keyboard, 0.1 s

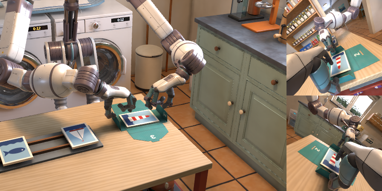R -56 890 1495, 18 98 8, 89 -20 40, 34, tips 23 21 139, 23 96 141, 8 54 93. L 95 889 1550, -17 98 -11, 82 20 53, 34, tips 24 -21 139, 23 -96 141, 8 -54 93. Base. Camera 937, 2 47 88, 100 -4 0

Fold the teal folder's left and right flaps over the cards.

-
